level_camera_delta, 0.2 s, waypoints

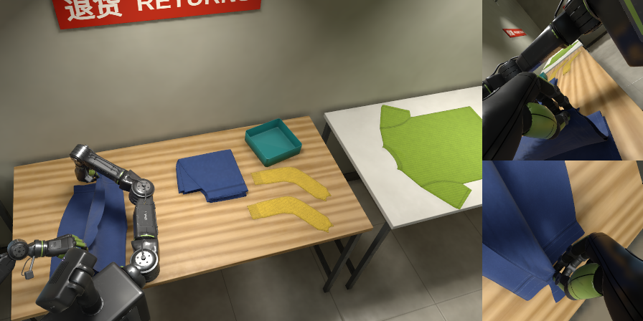R -532 1569 1178, 45 77 45, -78 59 -21, 0, tips 18 45 122, 22 60 126, 5 56 125, -12 52 122, -28 54 109. L -487 1516 761, 48 86 15, -82 50 -26, 0, tips 15 -47 121, 24 -57 126, 3 -55 125, -13 -51 122, -28 -53 109. Base. Camera 1673, 6 77 64, 100 -8 0

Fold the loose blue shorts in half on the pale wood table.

R495505499502499496500t501524487i498481492m500492496r500500500l500500500 L489509496501500498500t504478488i496518492m501508496r500500500l500499500 B500500500
